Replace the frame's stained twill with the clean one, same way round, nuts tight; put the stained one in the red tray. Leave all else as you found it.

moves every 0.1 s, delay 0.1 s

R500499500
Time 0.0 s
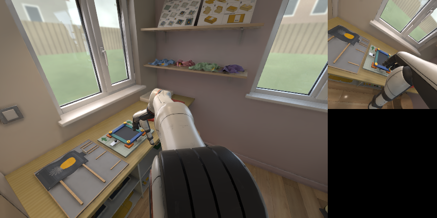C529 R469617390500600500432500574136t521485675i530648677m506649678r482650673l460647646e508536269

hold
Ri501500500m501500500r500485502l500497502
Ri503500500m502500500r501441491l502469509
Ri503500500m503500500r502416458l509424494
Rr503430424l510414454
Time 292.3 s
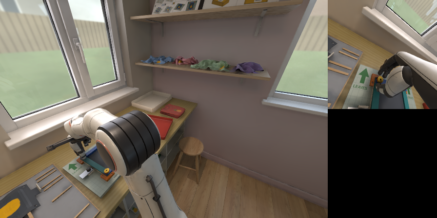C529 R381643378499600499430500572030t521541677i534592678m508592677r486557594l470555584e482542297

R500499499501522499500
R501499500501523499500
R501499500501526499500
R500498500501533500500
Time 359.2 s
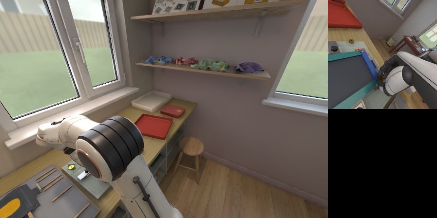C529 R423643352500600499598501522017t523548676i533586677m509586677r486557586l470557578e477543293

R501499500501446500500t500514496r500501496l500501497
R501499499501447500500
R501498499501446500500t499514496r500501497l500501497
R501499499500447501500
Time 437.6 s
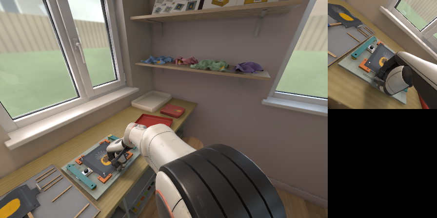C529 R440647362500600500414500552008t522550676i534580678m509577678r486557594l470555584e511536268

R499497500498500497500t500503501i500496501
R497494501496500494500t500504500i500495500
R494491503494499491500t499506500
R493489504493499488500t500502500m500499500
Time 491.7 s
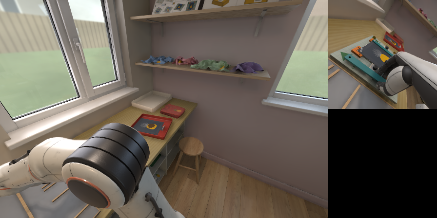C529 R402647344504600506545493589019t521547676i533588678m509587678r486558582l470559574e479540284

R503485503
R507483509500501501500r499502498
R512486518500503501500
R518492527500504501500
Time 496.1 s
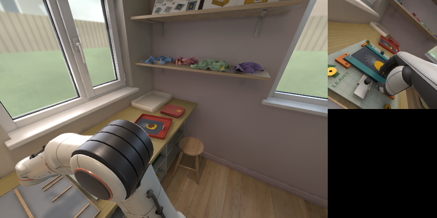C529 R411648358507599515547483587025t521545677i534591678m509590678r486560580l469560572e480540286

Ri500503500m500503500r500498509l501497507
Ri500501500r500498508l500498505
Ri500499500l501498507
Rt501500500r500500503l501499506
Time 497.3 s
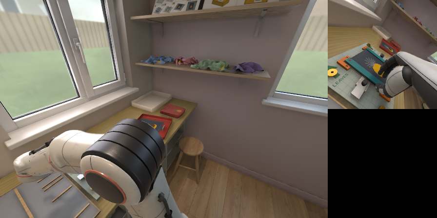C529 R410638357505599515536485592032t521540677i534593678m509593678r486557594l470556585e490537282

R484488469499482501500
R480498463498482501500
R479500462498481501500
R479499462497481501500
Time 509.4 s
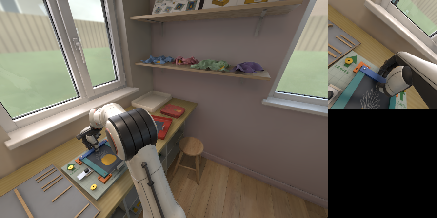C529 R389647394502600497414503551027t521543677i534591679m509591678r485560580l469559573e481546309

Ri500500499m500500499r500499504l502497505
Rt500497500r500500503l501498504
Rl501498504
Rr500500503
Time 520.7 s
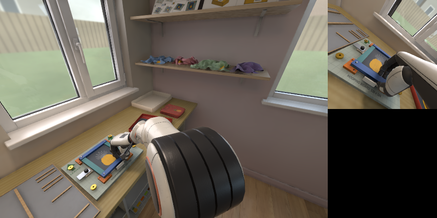C529 R438646375488599507413486548020t521547676i533588677m509587677r486561579l469560572e507535276

R500499501500503500500
R500499500500503500500
R499499500500503500500
R499499499
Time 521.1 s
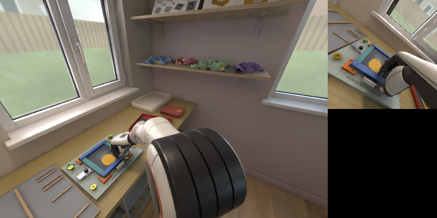C529 R438646376489599508416487552020t521547676i533587677m509588677r486561579l469560572e507535276

hold
R500499499500499501500
R501499499500498501500
R501500500500498500500
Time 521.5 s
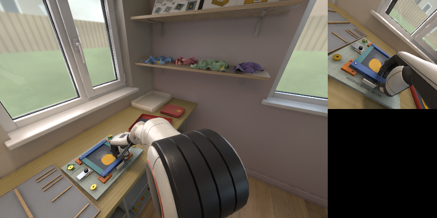C529 R437646376488599508416486552020t521547676i533587677m509588677r486561579l469560572e507535275

hold
hold
R501499500
hold
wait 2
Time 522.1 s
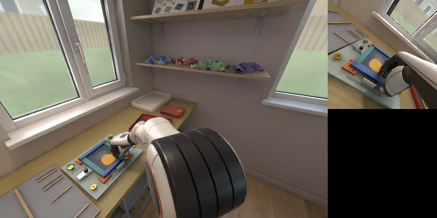C529 R437646376488599507415486551020t521547676i533587677m509588677r486561579l469560572e507535276

R501500499
R501500498
hold
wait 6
R501501499500498500500
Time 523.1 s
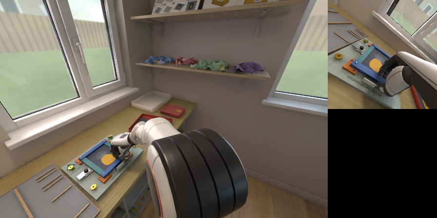C529 R438646375488599507415486551020t521547676i533588677m509588677r486561579l469560572e507535276

R501501499500497500500
R501501499500497500500
R502501500
R501500501499500500500
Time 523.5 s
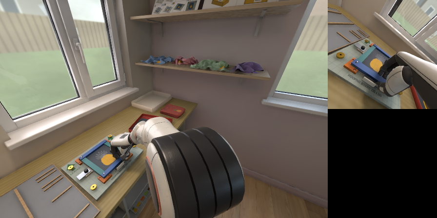C529 R438647375488599507413486547020t522547676i533588678m509588677r486561579l469560572e507535277

R501500501499502500500
R500500501500504500500
R499500501501505500500
R499500500500505500500
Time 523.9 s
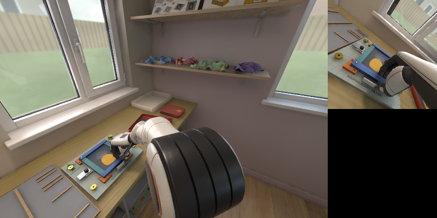C529 R438647376489599507415487551020t521547676i533588677m509588677r486561579l469560572e507535276

R499500499m500490496
R499500498
R500500498500498501500
R501500499500497501500
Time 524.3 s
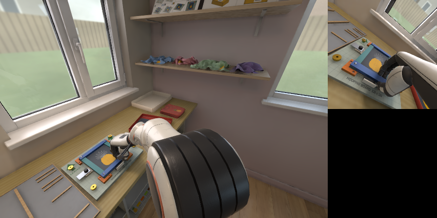C529 R437647375489599507417487553020t521547676i533588677m509588677r486561579l469560572e508535275

R502500501500497500500
hold
hold
hold
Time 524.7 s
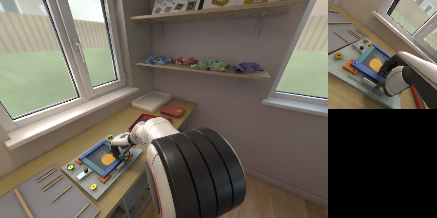C529 R438647375488599507415487551020t521547676i533588677m509588677r486561579l469560572e507535276

hold
R500499500
R500498500
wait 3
R501500499500499500500
R501501498500498500500
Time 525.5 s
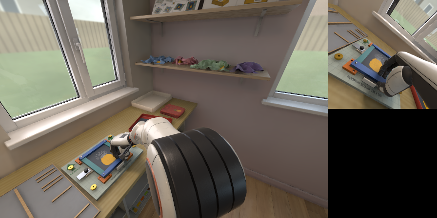C529 R437647375488599507415487551020t521547676i533588677m509588677r486561579l469560572e507535276

R501501499500497500500
hold
R501500501500500500500
R501500501500502500500
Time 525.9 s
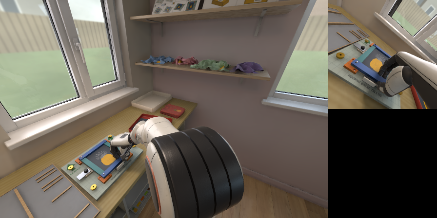C529 R438647375488599507413487548020t522547676i533588677m509588677r486561579l469560572e507535277

R500500501500504500500
R500500500500504500500
R499500500500503501500
R499500499500502501500
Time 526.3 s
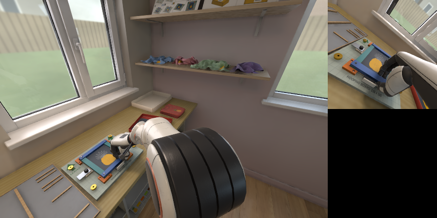C529 R438647376489599507416487552020t521547676i533588677m509588677r486561579l469560572e507535276

hold
R500500499500499500500
R500500499500498500500
R501500500500498500500
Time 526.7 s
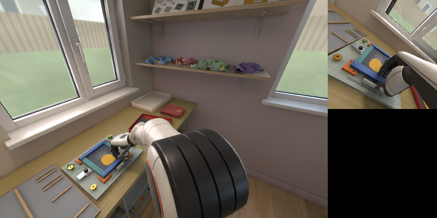C529 R437647375488599507416486552020t521547676i533588677m509588677r486561579l469560572e507535276

R501500500500498500500
hold
hold
hold
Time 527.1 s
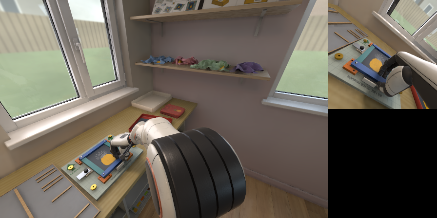C529 R437647375488599507415486550020t521547676i533588677m509588677r486561579l469560572e507535276

R501499500
R501498500
hold
hold
hold
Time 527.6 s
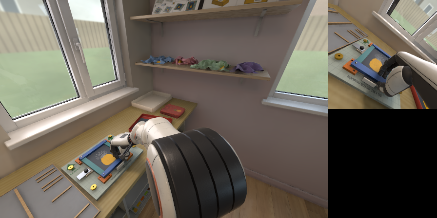C529 R438647375488599507415486550020t521547676i533588677m509588677r486561579l469560572e507535276

R500500499500498500500
R501501498500496500500
R502501499500496500500
R502500500500497500500
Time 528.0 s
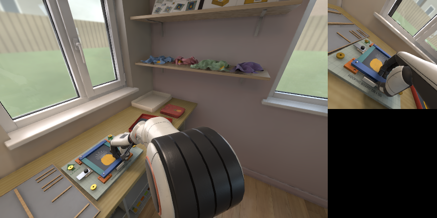C529 R438647375488599507413486547020t522547676i533588678m509588677r486561579l469560572e507535277

R502500501500500500500
R501500502500504500500
R500500501500506500500
R499500501500506500500
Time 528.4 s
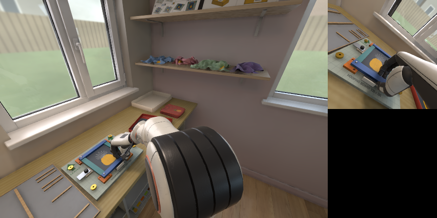C529 R438647376488599507414486549020t522547676i533588677m509588677r486561579l469560572e507535277

R498500500500506500500
R498500499500504500500
R499500498500501500500
R500500497500498501500t503518494i499492498m499489495
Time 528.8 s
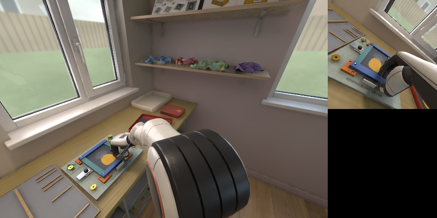C529 R437647376489599507417487555020t520547676i533587677m509588677r486561579l469560572e508535275

R501500498500496501500
R502500500500496500500
hold
R501500500500499500500
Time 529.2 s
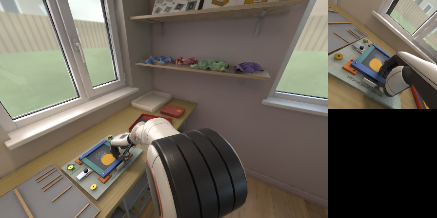C529 R437647375488599507415486551020t521547676i533588678m509588677r486561579l469560572e507535276

hold
hold
hold
R501499500
R501498500
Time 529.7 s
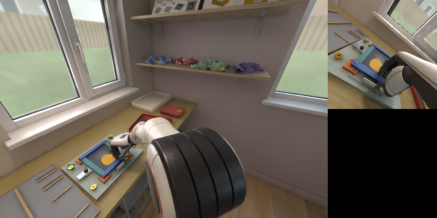C529 R438647375488599507415486550020t522547676i533588678m509588677r486561579l469560572e507535276

hold
hold
hold
R500500500
R500502500
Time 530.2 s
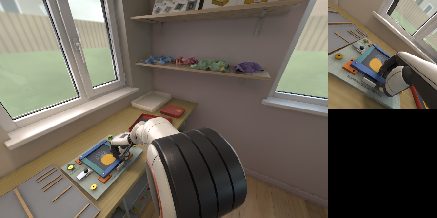C529 R438647375488599507415486550020t521547676i533588678m509587677r486561579l469560572e507535276

R501504500
R500499500
hold
hold
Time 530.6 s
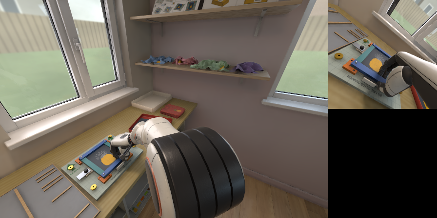C529 R437647375488599507415486550020t521547675i533588678m509587677r486561579l469560572e507535276

R501500499
hold
hold
Rt502515496i499493498m499492497
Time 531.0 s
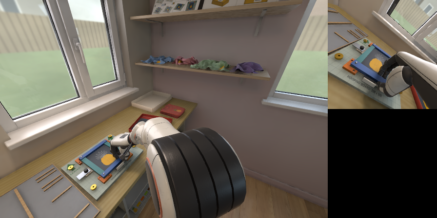C529 R437647375488599507415486550020t521547675i533588678m509587677r486561579l469560572e507535276

Rt501506499i500497499m500496499
Rt500499500i500501500m500501500
hold
Rt500499500i500502500m500502500
Rt500499500
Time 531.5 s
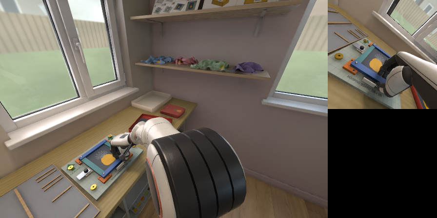C529 R438647375488599507415486550024t521545676i534590678m509590677r486561579l469560572e507535276

hold
hold
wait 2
R500499500r501500500l499500500
R500487501500497499500
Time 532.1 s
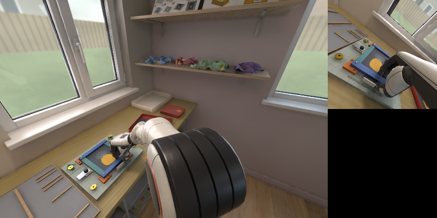C529 R437647375488599507415486551025t521544676i534590678m509590677r486561579l468560572e507535276

R500473502499494498500
R506471516498491497500i500501500r500499502l501500502
R513480534498490496500t500498500m500501500r500496504l501499504
R518490547497490496500i500501500r499498508l502497507
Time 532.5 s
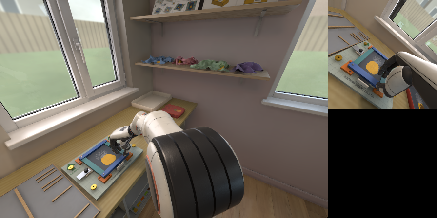C529 R440637382492600505409491540026t521544676i534591678m509590677r487559582l468559574e506535281

R519497551498490497500t500498500i500501500m500502500r499499506l502495506
R517506546498490497500r500499504l501498506
R514514537499490496500t500499501r500500503l501499505
R509521522500491496500r500500503
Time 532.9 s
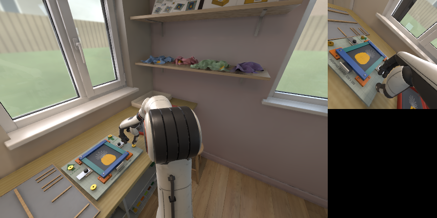C529 R448639402497600500403497525029t521542676i534592678m509592677r486557588l470556582e502540304

R503524508500493497500r500500503
R500516500501496499500r500500503l500500501
R500505498r500500503l500500501
R501499498501500500500
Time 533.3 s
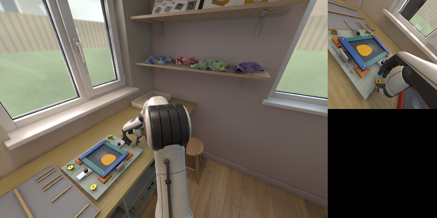C529 R449646404500600500402500518030t521541677i534592678m509592677r486557592l470555584e501542310

R500499499
hold
R501501499
R502503499
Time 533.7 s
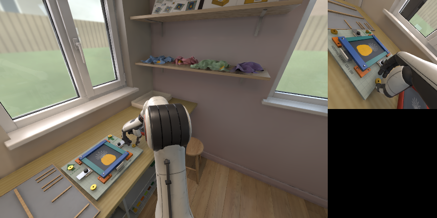C529 R449646404500600500402500518030t521541677i534592678m509592677r486557593l470555585e501542310

R502504499
R502504500
R501505500
R500505499
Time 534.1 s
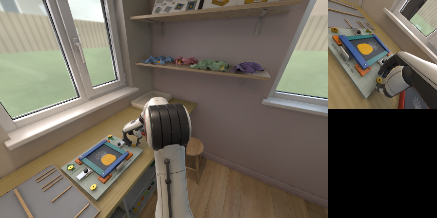C529 R449648404500600500402500518030t521541677i534592678m509592677r486557593l470555585e501543311

R500505499
R501505499500500500500
R501503499
R500499499
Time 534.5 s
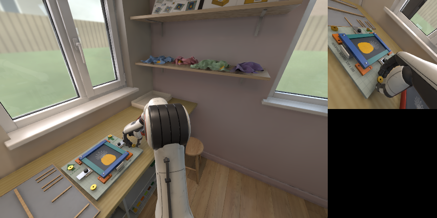C529 R449650404500600500402500518029t521542677i534592678m509592677r486557593l470555585e501543311

Rt500499500
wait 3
Rt501499500
Rt500504500i500497500m500497500
R501500499t500505500i500496500m500496500
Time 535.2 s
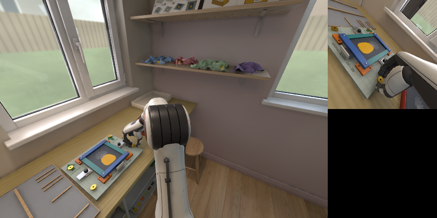C529 R449650404500600500402500518029t521541677i534591678m509592677r486557593l470555585e501543311

Ri500496500
Rt500505500i500496500m500496500
Rt500501500i500501500m500501500
Rt500505499i500498500m500499500r500500499l500500499
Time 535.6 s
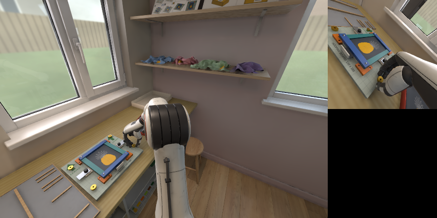C529 R449650404500600500402500518021t521545677i534587678m509587677r486557593l470555585e501543311

R500499499t501509497i499497499m500497499r500500496l501500496
R500492499500498500500t501512496i499494498m499494498
R500484500500495500500t501510497r500500496l501501496
R500480500500491500500i499494498r500500496l501501496
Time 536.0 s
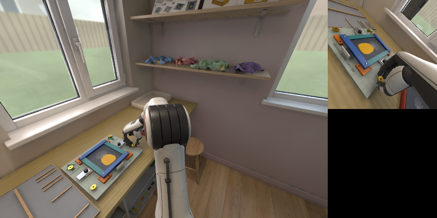C529 R449647404500600500401500514017t521548676i534587678m508587677r486557589l470556581e501543311

R500480499500488500500r500500496
R499482497500486500500r500501496l500501497
R497485493499485500500r500501496l500501497
R494492486499485500500
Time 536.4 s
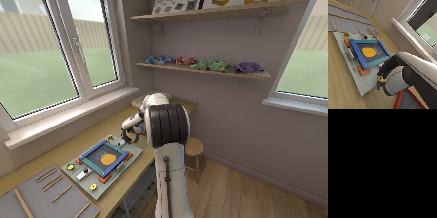C529 R449639402500600501400500494017t521548676i534587677m508587677r486558584l470557576e500544313

R492497481499485500500r499501496l500501497
R490499477499485500500
R490499477499486500500
R490499476499485500500t500509498r500502499l500501499
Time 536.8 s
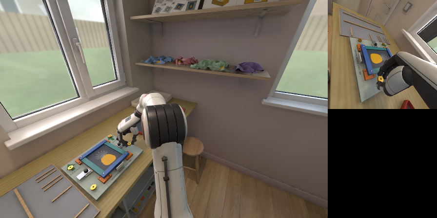C529 R445638394500600501404500472017t521548676i534587677m508587677r486558581l469558573e499544312

R490499477499486500500
R492500481499488500500
R494500485499491500500i499495499r499502499
R497499493499496500500
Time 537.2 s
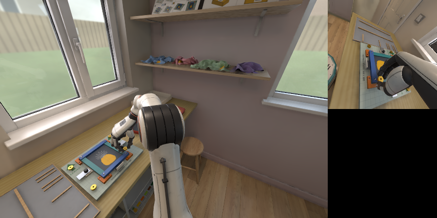C529 R441639385500600500411500455017t521548676i534586677m508587677r486560580l469559573e497543311

hold
hold
hold
R502501498
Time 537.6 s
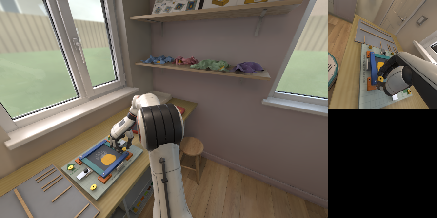C529 R441638385500600500411500454017t521548676i534586678m508587677r485561580l469559573e497544311

R503502497
R504503497
R504503497
R504503497
